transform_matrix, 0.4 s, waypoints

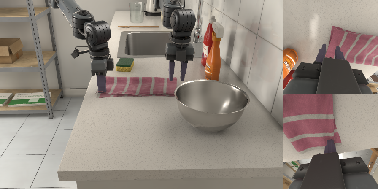R 447 -20 18, 0 0 -100, 100 -2 0, 0. L 413 256 50, 0 -4 -100, 1 -100 4, 32. Camera 1312 104 444, -89 2 -46, 2 100 0
right matrix: 0.025 1.000 0.004 0.447 1.000 -0.025 0.002 -0.020 0.002 0.004 -1.000 0.018; gripper: 0.000
left matrix: 1.000 0.008 -0.005 0.413 0.008 -0.999 -0.038 0.256 -0.005 0.038 -0.999 0.050; gripper: 0.032

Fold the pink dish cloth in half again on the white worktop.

right matrix: 0.025 1.000 0.004 0.457 1.000 -0.025 0.000 -0.021 0.000 0.004 -1.000 0.022
